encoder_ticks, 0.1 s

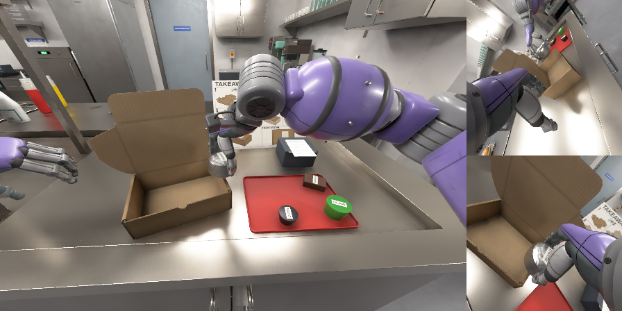R joints 127 44 -81 118 70 -80 58, 510 -75 1029, 0 0 -100, 95 31 0, 73, tips 15 7 125, 21 96 127, 4 93 125, -13 91 122. L joints 98 76 -48 101 119 -72 -61, 497 290 1050, 32 -10 -94, -17 97 -16, 75, tips 15 -2 125, 21 -92 126, 4 -92 126, -12 -92 122. Torso joints 376. Base. Head -14 34. Camera 188 -22 1273, 80 -20 -56, -25 -97 0
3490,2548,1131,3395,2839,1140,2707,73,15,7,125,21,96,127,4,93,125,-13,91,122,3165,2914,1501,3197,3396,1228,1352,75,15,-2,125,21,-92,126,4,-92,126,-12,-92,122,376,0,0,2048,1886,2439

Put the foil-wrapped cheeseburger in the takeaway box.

3481,2458,1113,3370,2783,1094,2830,58,14,18,124,20,94,127,5,84,125,-13,91,122,3165,2914,1501,3198,3397,1229,1352,75,15,-1,124,21,-92,126,4,-92,126,-12,-92,122,376,0,0,2048,1886,2439
